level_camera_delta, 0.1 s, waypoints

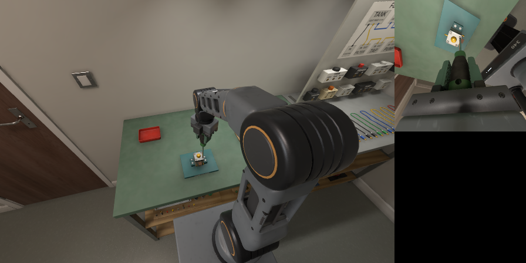R 27 478 415, 0 100 -1, 76 0 -64, 31. Base. Head -15 47. Camera 714, 0 73 68, 100 0 0

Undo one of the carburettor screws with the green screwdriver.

R500500502501611499492 B500500500 E502499
